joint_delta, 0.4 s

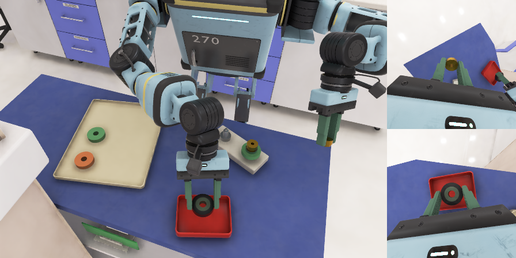R joints 106 -4 -68 55 -130 80 40, 684 52 67, 46 12 -88, 24 -97 0, 50. L joints 122 66 -81 125 -106 89 102, 497 314 140, 47 7 -88, 63 -72 28, 27. Torso joints 410. Base. Camera 1022 109 697, -65 -15 -74, -21 98 -1

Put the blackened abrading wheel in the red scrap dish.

R497497497488497488494495 L500500500500500500500494 B500500500
